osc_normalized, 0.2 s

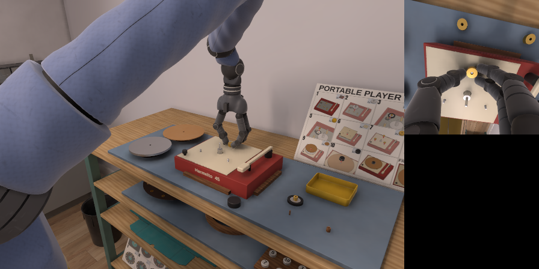R 803 -122 88, -1 0 -100, 12 -99 -1, 19, tips 0 -23 177, 15 20 178, -15 18 177. Base. Camera 29 -657 506, 69 61 -39, 65 -76 -3

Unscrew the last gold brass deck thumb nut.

[0.004, -0.003, 0.002, -0.008, 0.004, -0.603, 0.73, 0.000, 0.000, 0.000, 0.000, 0.000, 0.000, 0.000, 0.000, 0.000, 0.000, 0.000, 0.000]
